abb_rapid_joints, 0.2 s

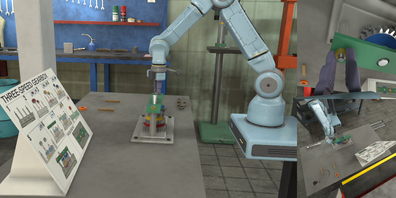R joints 22 29 23 110 -29 51 -33, 525 -34 141, 0 1 -100, -49 87 1, 16. Torso joints 513. Base. Camera 494 1226 448, 6 -96 -26, -100 -6 2
MoveAbsJ [21.7,29.1,23.1,110.4,-28.9,51.0,-33.0], vmax, fine, tool0;
g_MoveTo 15.8;
Set_torso [512.8];
Set_base [0.0,0.0,0.0];

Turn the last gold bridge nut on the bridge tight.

MoveAbsJ [17.3,28.9,17.4,109.6,-25.5,50.7,-8.4], vmax, fine, tool0;
g_MoveTo 8.1;
Set_base [0.0,0.1,0.0];
